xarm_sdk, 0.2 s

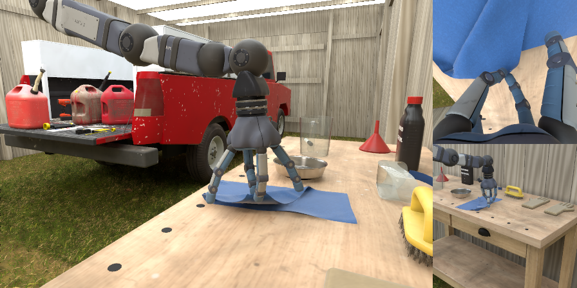R 601 -30 151, 9 -1 -100, 62 -78 6, 0, tips 0 -5 149, 90 0 145, 0 11 149, -90 0 145. Base. Camera 770 -535 347, -44 88 -19, 89 45 1
arm.set_servo_cartesian([601.0, -29.7, 151.2, 176.6, -3.7, 38.7])
arm.set_gripper_position(0)
arm.move_thumb(0.0, -4.9, 148.9)
arm.move_index(89.8, 0.0, 145.5)
arm.move_middle(0.0, 11.0, 148.9)
arm.move_ring(-90.0, 0.0, 145.0)
base.move(0.0, 0.0, 0.0)

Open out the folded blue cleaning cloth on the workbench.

arm.set_servo_cartesian([600.9, -48.7, 151.2, 176.7, -4.8, 30.2])
arm.move_thumb(0.0, 9.3, 140.7)
arm.move_index(89.7, 0.0, 145.6)
arm.move_middle(-0.1, -8.4, 138.6)
arm.move_ring(-89.7, 0.0, 145.3)
base.move(0.0, -0.1, 0.0)
